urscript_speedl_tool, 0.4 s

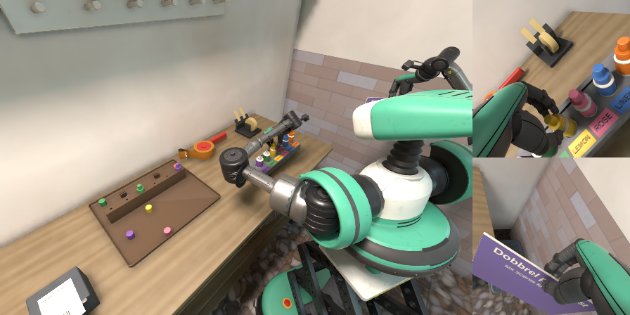R 681 375 855, 0 100 0, -1 0 100, 0, tips 15 39 124, 24 52 125, 6 53 126, -10 43 56, -22 42 51. L 196 616 852, 2 100 0, 54 -1 -84, 23, tips 15 -27 124, 24 -66 125, 5 -64 125, -10 -42 56, -22 -41 51. Base. Camera 717, 1 63 77, 100 -2 0

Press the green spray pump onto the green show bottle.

speedl(in_tool([0.000, 0.000, 0.000, 0.00, 0.00, 0.00]), a=5) # right
rq_move(255) # right
set_thumb([0.000, 0.000, 0.000]) # right
set_index([0.000, 0.000, 0.000]) # right
set_middle([0.000, 0.000, 0.000]) # right
set_ring([0.000, 0.000, 0.000]) # right
set_little([0.000, 0.000, 0.000]) # right
speedl(in_tool([-0.002, 0.000, -0.035, 0.00, 0.00, 0.00]), a=5) # left
rq_move(163) # left
set_thumb([0.000, 0.014, 0.000]) # left
set_index([0.000, -0.018, 0.000]) # left
set_middle([0.002, -0.022, 0.000]) # left
set_ring([0.000, 0.002, 0.008]) # left
set_little([-0.001, 0.003, 0.006]) # left
set_base([0.000, 0.000, 0.000])
